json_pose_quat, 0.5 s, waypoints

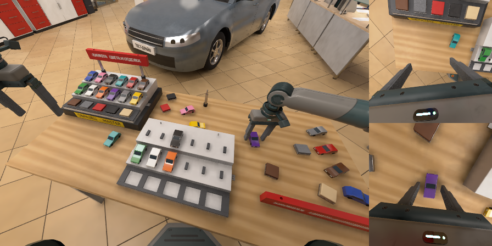R 550 -342 23, -1 0 -100, 4 100 0, 70. L 505 520 239, 0 0 -100, 0 -100 0, 128. Base. Head 0 48. Camera 134 1 595, 67 0 -75, 0 -100 0
{"right": {"position": [0.550, -0.342, 0.023], "rotation": [0.003, -0.022, -1.000, 0.001], "gripper": 0.070}, "left": {"position": [0.505, 0.520, 0.239], "rotation": [0.001, 1.000, 0.000, 0.001], "gripper": 0.128}, "base": [0.000, 0.000, 0.000], "head": [0.001, 0.837]}

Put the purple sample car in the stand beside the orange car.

{"right": {"position": [0.550, -0.342, 0.017], "rotation": [0.002, -0.021, -1.000, -0.003], "gripper": 0.030}, "head": [-0.002, 0.837]}
